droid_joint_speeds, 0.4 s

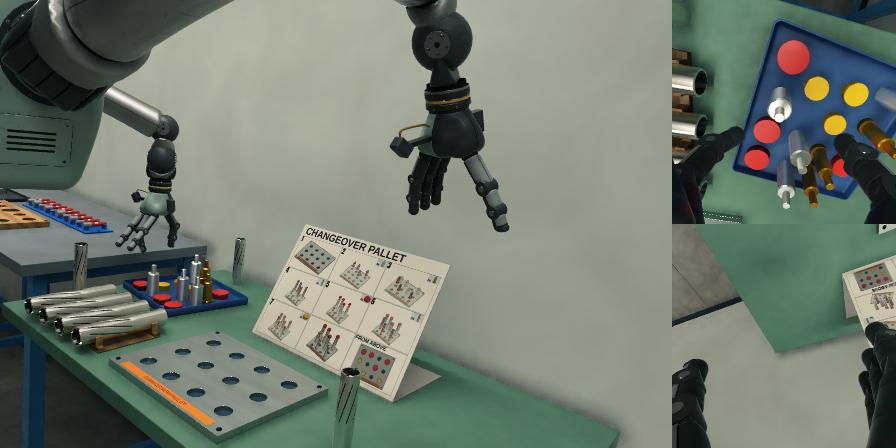R joints 144 64 -133 104 -74 10 37, 563 -425 426, 35 0 -94, 1 100 0, 126, tips 0 -75 145, 23 74 147, 0 74 147, -23 74 147. L joints 102 79 -124 103 -67 -4 -43, 411 498 147, 0 2 -100, 91 42 0, 76, tips 0 52 145, 23 -102 130, 0 -41 147, -23 -102 130. Torso joints 874. Base. Camera -30 -970 524, 56 81 -18, 83 -55 12

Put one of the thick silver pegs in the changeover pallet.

[0.00, 0.00, 0.00, 0.00, 0.00, 0.00, 0.00, 0.00, 0.000, 0.000, 0.000, 0.000, 0.000, 0.000, 0.000, 0.000, 0.000, 0.000, 0.000, 0.000, 0.00, 0.00, 0.00, 0.00, 0.00, 0.00, 0.00, 0.58, 0.000, -0.025, 0.000, 0.000, 0.000, 0.000, 0.000, 0.014, 0.000, 0.000, 0.000, 0.000, 0.000, 0.000, 0.000, 0.000]
